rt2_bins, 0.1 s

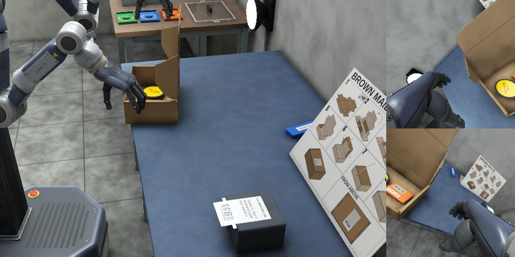R 427 -250 962, 0 0 -100, 100 0 0, 67, tips 15 6 125, 21 88 126, 4 89 126, -12 89 122, -28 90 109. L 480 210 1052, 0 0 -100, -100 0 0, 94, tips 15 8 124, 21 -101 125, 4 -102 125, -12 -101 122, -28 -101 104. Base. Camera 615 -1383 1638, 0 83 -55, 100 0 0

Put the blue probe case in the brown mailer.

0 127 128 128 128 128 128 76 128 128 128 128 128 128 128 128 128 128 128 128 128 128 128 127 128 128 128 128 128 4 128 128 128 128 128 128 128 128 128 128 128 128 128 128 128 135 125 129
